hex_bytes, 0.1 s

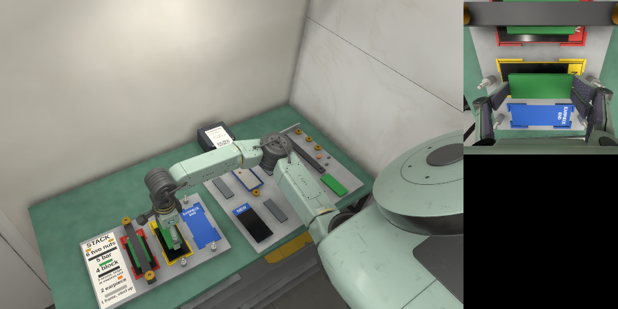R -160 967 554, 0 100 0, -50 1 87, 104. Base. Camera 1021, 3 73 68, 100 -4 0

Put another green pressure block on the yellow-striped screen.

80080080080080080026E800800800
